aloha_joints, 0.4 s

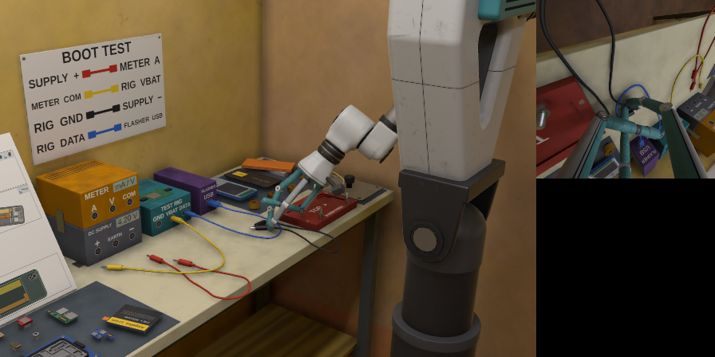R joints 71 66 -129 92 5 4 61, 534 -317 10, 42 43 -80, 56 57 60, 34, tips 0 53 154, 8 2 200, -8 2 200. Torso joints 496. Base. Camera -296 766 646, 57 -74 -36, -79 -62 1
[1.236, 1.155, -2.247, 1.612, 0.087, 0.078, 1.073, 0.19, 0.000, 0.053, 0.154, 0.008, 0.002, 0.200, -0.008, 0.002, 0.200, 0.496, 0.000, 0.000, 0.000]

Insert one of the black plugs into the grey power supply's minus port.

[1.232, 1.153, -2.248, 1.608, 0.088, 0.078, 1.073, 0.25, 0.000, 0.053, 0.154, -0.016, 0.002, 0.191, 0.016, 0.001, 0.191, 0.495, 0.000, 0.000, 0.000]
